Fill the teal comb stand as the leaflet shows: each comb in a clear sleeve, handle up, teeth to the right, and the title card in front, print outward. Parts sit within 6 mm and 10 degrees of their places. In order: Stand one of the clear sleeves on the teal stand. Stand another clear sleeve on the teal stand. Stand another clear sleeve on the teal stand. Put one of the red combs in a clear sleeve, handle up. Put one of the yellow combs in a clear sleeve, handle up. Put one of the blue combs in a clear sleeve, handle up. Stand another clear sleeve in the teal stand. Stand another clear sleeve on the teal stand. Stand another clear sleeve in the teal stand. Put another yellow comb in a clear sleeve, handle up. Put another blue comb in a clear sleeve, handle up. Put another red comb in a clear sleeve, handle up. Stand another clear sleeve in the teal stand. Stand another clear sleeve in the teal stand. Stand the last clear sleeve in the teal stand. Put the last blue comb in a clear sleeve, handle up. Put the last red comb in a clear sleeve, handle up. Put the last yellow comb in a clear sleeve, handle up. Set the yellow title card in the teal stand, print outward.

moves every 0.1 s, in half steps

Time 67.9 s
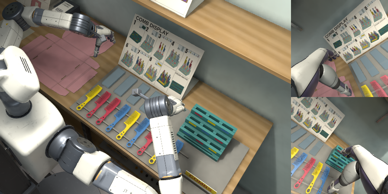C554 R530742405500600500562500579096t515488623i521606624m504606625r487607622l472604602e527729311 L464742495500600500438500421096t515512623i521394624m504394625r487393622l472396602e374712508

hold
R500498500
R500494500e500494500 L500502500e500498500
R500488500e500486500 Le499494502
R500480500e498478499 Le497490501
R500476500e500474500 Le496488503
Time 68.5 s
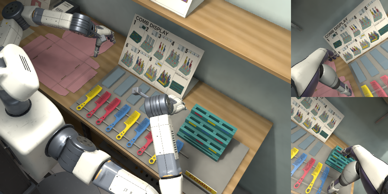C554 R530740405500600500562500579096t515488623i521606624m504606625r487607622l472604602e527727311 L464742495500600500438500421096t515512623i521394624m504394625r487393622l472396602e373711508

R500470500e500470500 Le496486503
R500464500e500464500 Le496482503
R500462500e500458500 Le496480503
R500458500e500458500 Le496480503
R500454500e500454500 Le496478503
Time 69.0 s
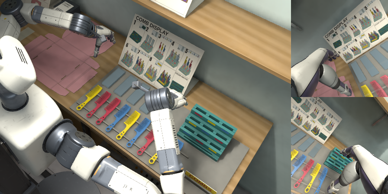C554 R530731405500600500562500578096t515488623i521606624m504606625r487607622l472604602e527718311 L464742495500600500438500421096t515512623i521394624m504394625r487393622l472396602e373707508

R500454500e498450499 Le497476501
R500454500e499450497 Le497476501
R500454500e500454500 Le497478501
R500454500e500454500 Le497478501
R500458500e500456500 Le497478501
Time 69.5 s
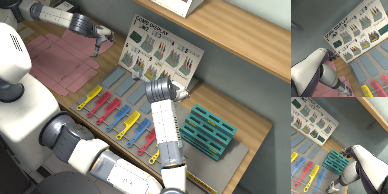C554 R530720405500600500562500579096t515488623i521606624m504606625r487607622l472604602e527707311 L464742495500600500438500421096t515512623i521394624m504394625r487393622l472396602e372701509

R500460500e500460500 Le498478499
R500464500e500464500 Le498482499
R500470500e500468500 L500498500e498484499
R500476500e500474500 Le498488499
R500482500e500482500 Le500490500
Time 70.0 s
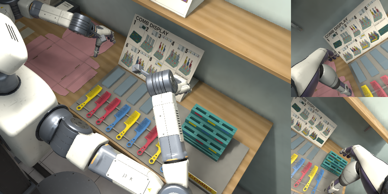C554 R530711405500600500562500578096t515488623i521606624m504606625r487607622l472604602e526698310 L464742495500600500438500421096t515512623i521394624m504394625r487393622l472396602e372697509

R500486500e500488500 Le500492500
Re499494497
hold
hold
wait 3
Ri501500500r500492501l500499501
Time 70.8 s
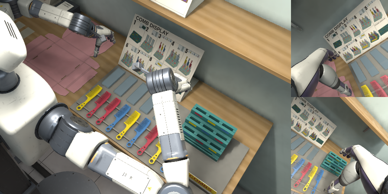C554 R530710405500600500562500579096t515488623i521606624m504606625r487607622l472604602e526696310 L464742495500600500438500421096t515512623i521394624m504394625r487393622l472396602e372696509

Ri502500500m501500500r500462496l502480507
Rm502500500r502438471l505448498
Rm502500500r502448450l507438471
Ri501500500r503475452l505460452
hold
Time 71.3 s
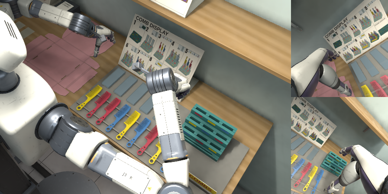C554 R530710405500600500562500578096t515488623i523605624m506606625r490540575l479538577e526696310 L464742495500600500438500421096t515512623i521394624m504394625r487393622l472396602e372696509

Rl500501483
Rl500501497
Rr500500499l501500498
R501502503501502503500
R499506506502504508500l500500499
R494510511504508514500e503504506
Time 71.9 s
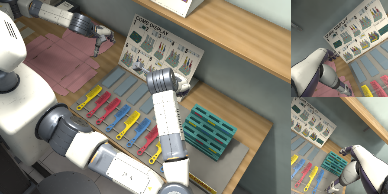C554 R530710405498600501563501578096t515488623i524605624m506606625r490540566l479539560e527697311 L464742495500600500438500421096t515512623i521394624m504394625r487393622l472396602e372696509

R491514516505512521500e505506507
R490516519508516527500e504510509
R488520526510520533500e505510512
R487524529510524537500e506508515
R484524534508528543500e509512521
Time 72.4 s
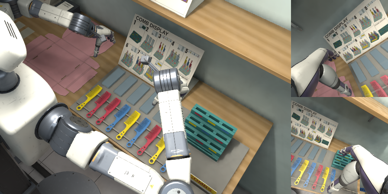C554 R527714410476597509572512568096t515488623i524605624m506606625r490540566l478539560e528699313 L464742495500600500438500421096t515512623i521394624m504394625r487393622l472396602e372696509

R482526538507532549500e509512521
R481530540505536553500e508516518
R481530544504540556500e510516524
R479532548501544562500e511518526
R479532552497548564500e512516529
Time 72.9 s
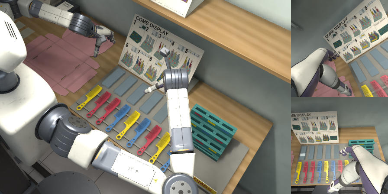C554 R520721421440576526577545545096t515488623i524605624m506606625r490540566l478539560e530703319 L464742495500600500438500421096t515512623i521394624m504394625r487393622l472396602e372696509

R480536553491552568500e512514529
R482538554485556569500e512514536
R484542555480560571500e512514541
R484546555475562571500e511512538
R487548554471564571500e510510540
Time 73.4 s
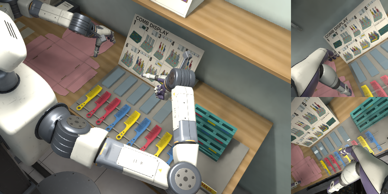C554 R515729436425540552549587504096t515488623i524605624m506606625r490540566l478539560e533706328 L464742495500600500438500421096t515512623i521394624m504394625r487393622l472396602e372696509

R488554552465566570500e511506542
R490558552457566568500e511504542
R490564547451568565500e511502547
R493568542448568563500e509500546
R494572536443570560500e508498548
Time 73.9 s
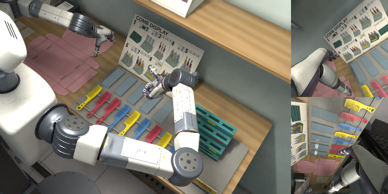C554 R513743449445526580485590460096t515488623i524605624m506606625r490540566l478539560e536707339 L464742495500600500438500421096t515512623i521394624m504394625r487393622l472396602e372696509

R497572530439570558500e508492548
R501574523437570553500e507492549
R504574518436568547500e506494549
R505572512435568544500e505490546
R508568507437568541500e504486543
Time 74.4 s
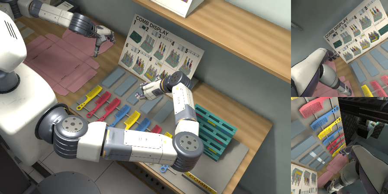C554 R515762455478554581425544451096t515488623i524605624m506606625r490540566l478539560e537706351 L464742495500600500438500421096t515512623i521394624m504394625r487393622l472396602e372696509

R511564501437568536500e503480540
R515560497438566530500e501482539
R519554494442564528500e501482537
R520548493446562523500e501482537
R523542492450560521500e500482534
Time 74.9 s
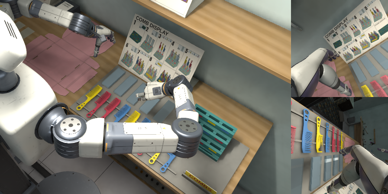C554 R519778453498586552401503490096t515488623i524605624m506606625r490540566l478539560e538701361 L464742495500600500438500421096t515512623i521394624m504394625r487393622l472396602e372696509

R524534493454558518500e499482531
R527530492457554516500e498482529
R527526492462550511500e498482529
R529520493467546510500e498482524
R528514495471542507500
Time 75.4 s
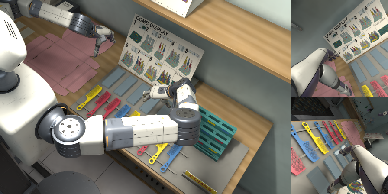C554 R526785450502598519407495535096t515488623i524605624m506606625r490540566l478539560e537697368 L464742495500600500438500421096t515512623i521394624m504394625r487393622l472396602e372696509

R526512494476538507500
R522508496479532505500
R518508496485528503500e499488511
R514506499487520502500e498490512
R510502499492514502500e499494506
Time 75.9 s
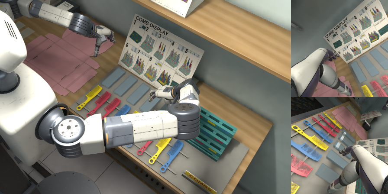C554 R531788448500600502419499559096t515488623i524605624m506606625r490540566l478539560e537695371 L464742495500600500438500421096t515512623i521394624m504394625r487393622l472396602e372696509

Re500498504
R503502499498504499500
hold
hold
hold
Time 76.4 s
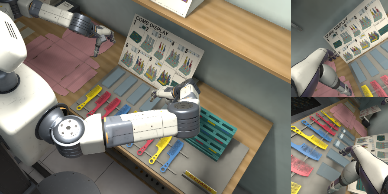C554 R532788448500600500422500562096t515488623i524605624m506606625r490540566l478539560e537694371 L464742495500600500438500421096t515512623i521394624m504394625r487393622l472396602e372696509

R500516500t500506501i500491501m500493500
R500534500t500512501i500485501m500488500
R498552499t500514501i500487500m500488500
R500556500502498501500t500512500i500496500m500488500
R500552500t500506500i500496500m500495500
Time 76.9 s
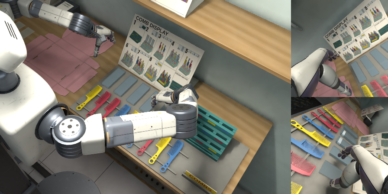C554 R532798448500600500421500561072t515504624i524591625m506590625r490540566l478539560e536700373 L464742495500600500438500421096t515512623i521394624m504394625r487393622l472396602e372696509

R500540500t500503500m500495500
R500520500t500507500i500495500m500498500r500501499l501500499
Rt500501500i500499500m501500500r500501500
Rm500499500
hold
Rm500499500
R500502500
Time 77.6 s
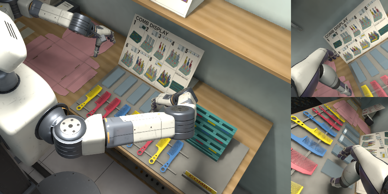C554 R532802448500600500421500561066t515506624i524587625m506587625r490541566l479539559e535704375 L464742495500600500438500421096t515512623i521394624m504394625r487393622l472396602e372696509

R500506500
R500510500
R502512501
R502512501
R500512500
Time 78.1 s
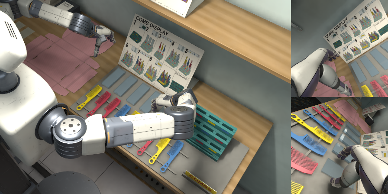C554 R532804448500600500421500561066t515506624i524587625m506587625r490541566l479539559e535706375 L464742495500600500438500421096t515512623i521394624m504394625r487393622l472396602e372696509

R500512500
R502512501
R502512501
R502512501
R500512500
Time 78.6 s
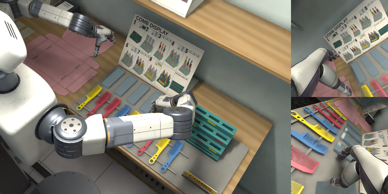C554 R532807448500600500421499561066t515506624i524587625m506587625r490541566l479539559e534708376 L464742495500600500438500421096t515512623i521394624m504394625r487393622l472396602e372696509

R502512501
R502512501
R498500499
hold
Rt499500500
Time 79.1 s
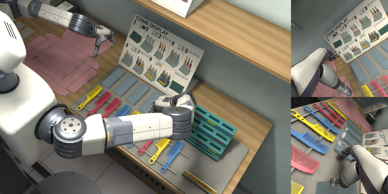C554 R532808448500600500421500561066t515506624i524587625m506587625r490541566l479539559e534708377 L464742495500600500438500421096t515512623i521394624m504394625r487393622l472396602e372696509

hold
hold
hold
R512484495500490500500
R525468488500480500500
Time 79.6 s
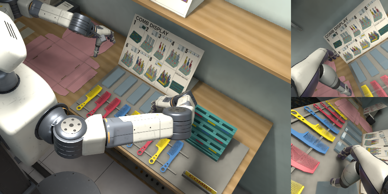C554 R533807448500600500420500560066t515506624i524587625m506587625r490541566l479539559e534708377 L464742495500600500438500421096t515512623i521394624m504394625r487393622l472396602e372696509

R536458483500472500500
R542462477500466500500l500500501
R545480476500464500500
R544498478500464500500
R535512482498470499500
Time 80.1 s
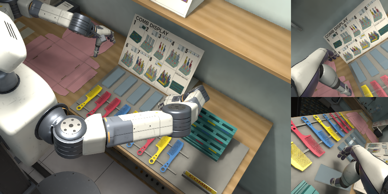C554 R543800443500600501407499536066t515506624i524587625m507587625r490541566l479539560e533708380 L464742495500600500438500421096t515512623i521394624m504394625r487393622l472396602e372696509

R525514486498478499500
R513510493498488499500
hold
hold
R500500500500500500500
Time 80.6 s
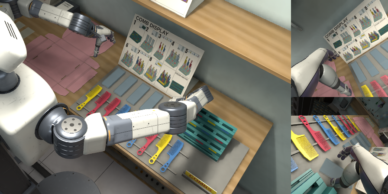C554 R546802441500600500403500526066t515506624i524587625m507587625r490541566l479539560e531711384 L464742495500600500438500421096t515512623i521394624m504394625r487393622l472396602e372696509

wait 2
R500502500
R500506500
R500510500
R499512502
R499512502
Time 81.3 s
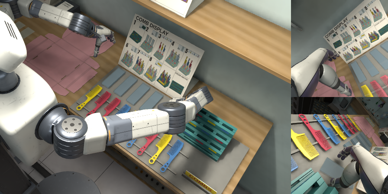C554 R546804441500600500403500526066t515506624i524587625m507587625r490541566l479539560e530713384 L464742495500600500438500421096t515512623i521394624m504394625r487393622l472396602e372696509

R500512500
R500510500
R500512500
R500512500
R500512500
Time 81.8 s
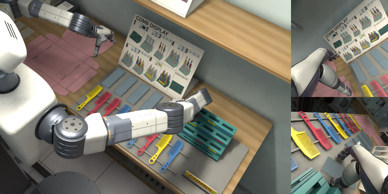C554 R546807441500600500403500526066t515506624i524587625m507587625r490541566l479539560e529715386 L464742495500600500438500421096t515512623i521394624m504394625r487393622l472396602e372696509

R500512500
R499512502
R500512500
R500510500
R498512499
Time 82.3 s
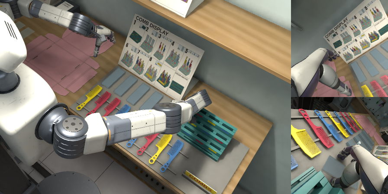C554 R546810441500600500403500526066t515506624i524587625m507587625r490541566l479539560e527718387 L464742495500600500438500421096t515512623i521394624m504394625r487393622l472396602e372696509

R500512500
R500500500
hold
hold
hold
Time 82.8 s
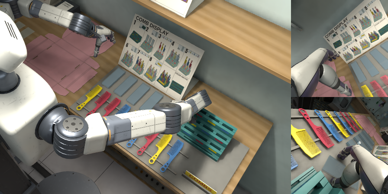C554 R546810442500600500403500526067t515506624i524587625m507587625r490541566l479539560e527718387 L464742495500600500438500421096t515512623i521394624m504394625r487393622l472396602e372696509

hold
hold
R503500499
R503498499
R503498499
hold
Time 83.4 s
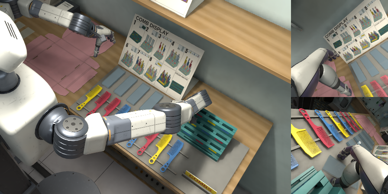C554 R546809441500600500403500526066t515506624i524587625m507587625r490541566l479539560e527718387 L464742495500600500438500421096t515512623i521394624m504394625r487393622l472396602e372696509

hold
hold
R500502500
R500506500
R500510500
R500500500
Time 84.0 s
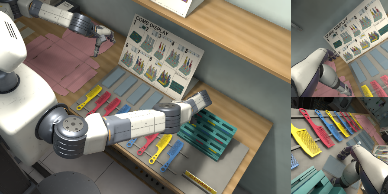C554 R546810441500600500403500526066t515506624i524587625m507587625r490541566l479539560e527719388 L464742495500600500438500421096t515512623i521394624m504394625r487393622l472396602e372696509

hold
hold
hold
hold
hold
R500502500t500503500i500498500m500498500 L478500511
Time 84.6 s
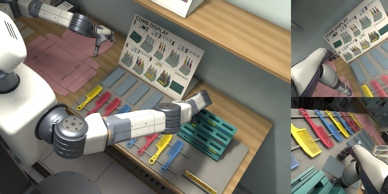C554 R546810441500600500403500526067t515506624i524587625m507588625r490541566l479539560e527718387 L464742495500600500438500421096t515512623i521394624m504394625r487393622l472396602e372696509

R497504501t500506500i500495500m500495500 L455500521
L430500533
Rt500505500i500495500 L418500538
Rt500504500i500495500m500495500 L413500544
Rt500504500i500495500m500495500 L414500542e393494483
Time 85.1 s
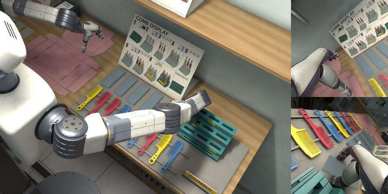C554 R546810442500600500403500526055t515512624i524581625m507583625r490541566l479539560e527719387 L448742503500600500438500421096t515512623i521394624m504394625r487393622l472396602e352696508

Rt500504500i500495500m500495500 L415500540e394490477
Rt500504500i500495500m500495500 L413500539e398492470
Rt500504500i500498500m500495500 L412502541e399494464
R501502498t500499500i500501500m500495500 L411502543e402490458
R503492499t501504500i500498500m500499500r500500499l500500499 L412500541
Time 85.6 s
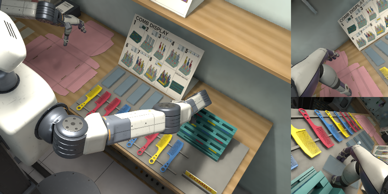C554 R546810441500600500403500526049t515514624i524578626m507577625r490541566l479539560e527718387 L426742512500600500438500422096t515512623i521394624m504394625r487393622l472396602e327694500

R501482498499502502500t501509499i500496499m500497499r500500497l500500498 L414498542
R494474499504508509500t501515498i499493499m499496498l501500497 L414498542
R486474497508518518500m499495498r500500497 L412500541
R480466496513530530500t500514498i499492499m500493498r500500497l501501497 L410500540
R474456493518540542500m500493499 L415500540
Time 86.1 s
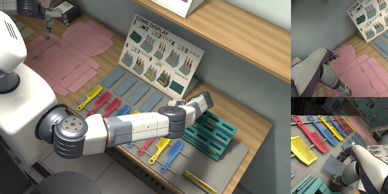C554 R543804441490599505407488536047t515515624i523577625m506577625r490541562l479539556e531716380 L405742523500600500438500422096t515512623i521394624m504394625r487393622l472396602e308693487

R474446488523548551500r500500497l500500498 L430500533
R478440486524554556500r500500497l500500498 L451500523
R487436482525556559500 L475500512
R493434480527556560500r499501497l500501498
R501436478527556560500
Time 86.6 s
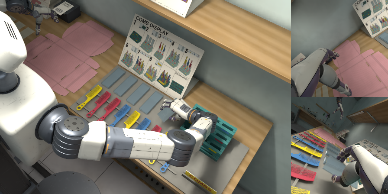C554 R537789439456582536446444563047t514515624i523577625m506577625r490541558l479540553e535718356 L394742528500600500438500422096t515512623i521394624m504394625r487393622l472396602e301692479

R507436479524556561500
R512438477524556561500r500501499l500501499e490508417 L498500499
R517438477525556563500
R521442477524554561500
R528444479524554561500i500493499r500501499l500501499
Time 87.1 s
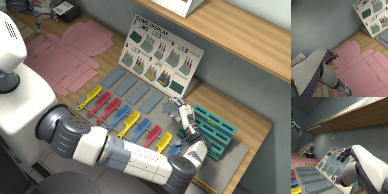C554 R540772435448545573513420558047t514515624i523577625m506577625r490542557l478541552e532720335 L394742528500600500438500421096t515512623i521394624m504394625r487393622l472396602e301692479

R531448480521554562500
R536450481520556563500
R538454484521556562500
R543458487521556562500
R545466492520556561500
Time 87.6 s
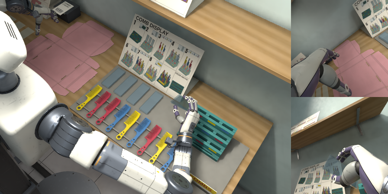C554 R550758432475508597572435524047t514515624i524577625m506577625r490543556l478542551e527720322 L394742528500600500438500421096t515512623i521394624m504394625r487393622l472396602e301692479

R548472496520556561500e494502490
R550478500519556562500
R553482506519556562500
R553494511518558560500
R552500517516556559500
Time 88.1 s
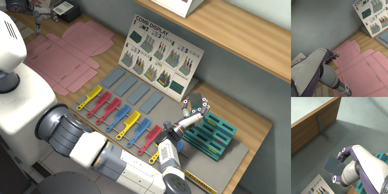C554 R565752432522492597595480477047t514515624i524577625m506577625r490543556l478542551e526722323 L394742528500600500438500421096t515512623i521394624m504394625r487393622l472396602e301692479

R550510520513552555500
R545512522513546548500
R534516521510538537500
R525514516508528527500e504522548
R517510511504520518500
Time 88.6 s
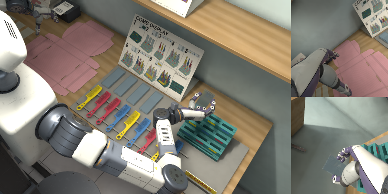C554 R576755436557498582581518444047t514515624i524577625m506577625r490543556l478542551e527730334 L394742528500600500438500421096t515512623i521394624m504394625r487393622l472396602e301692479

R512506507503512511500
R504504505501506507500
hold
hold
hold
R502500501
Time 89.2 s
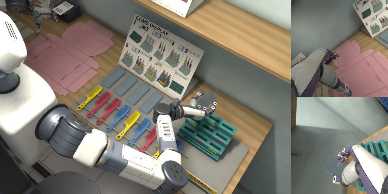C554 R577756436561500579577523440047t514515624i524577625m506577625r490543556l478542551e527731337 L394742528500600500438500421096t515512623i521394624m504394625r487393622l472396602e301692479

R503504499498500499500
R505508498497500501500
R505512498496500503500
R504512500
R503512499
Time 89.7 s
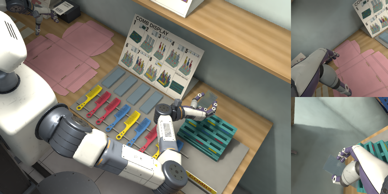C554 R579759436562502579577522440047t514515624i524577625m506577625r490543556l478542551e527732337 L394742528500600500438500421096t515512623i521394624m504394625r487393622l472396602e301692479

R501514498
R502514496
R504512497
R506510497
R507510495
